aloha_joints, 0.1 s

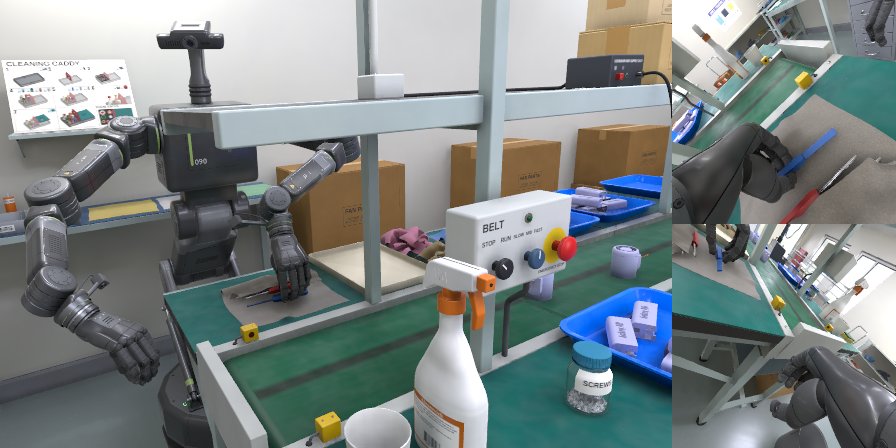R joints 66 42 -78 41 135 -47 -80, 626 -341 -27, 14 16 -98, 65 73 21, 26, tips 15 26 125, 21 67 125, 4 67 125, -13 68 121, -28 69 109. L joints 88 15 -110 87 44 -56 83, 553 -3 15, 0 0 -100, -99 17 0, 12, tips 16 -31 124, 21 -58 126, 4 -58 125, -12 -55 122, -28 -55 109. Torso joints 246. Base. Camera 1483 -398 461, -83 48 -27, 51 86 -5
[1.539, 0.269, -1.928, 1.510, 0.770, -0.985, 1.454, 0.13, 0.016, -0.031, 0.124, 0.021, -0.058, 0.126, 0.004, -0.058, 0.125, -0.012, -0.055, 0.122, -0.028, -0.055, 0.109, 1.156, 0.738, -1.366, 0.719, 2.353, -0.819, -1.403, 0.27, 0.015, 0.026, 0.125, 0.021, 0.067, 0.125, 0.004, 0.067, 0.125, -0.013, 0.068, 0.121, -0.028, 0.069, 0.109, 0.246, 0.000, 0.000, 0.000]

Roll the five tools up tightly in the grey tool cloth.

[1.538, 0.267, -1.928, 1.508, 0.770, -0.986, 1.454, 0.00, 0.016, -0.046, 0.119, 0.020, -0.049, 0.123, 0.004, -0.056, 0.124, -0.012, -0.051, 0.121, -0.028, -0.054, 0.109, 1.156, 0.738, -1.366, 0.719, 2.353, -0.819, -1.403, 0.27, 0.015, 0.026, 0.125, 0.021, 0.067, 0.125, 0.004, 0.067, 0.125, -0.013, 0.068, 0.121, -0.028, 0.069, 0.109, 0.246, 0.000, 0.000, 0.000]
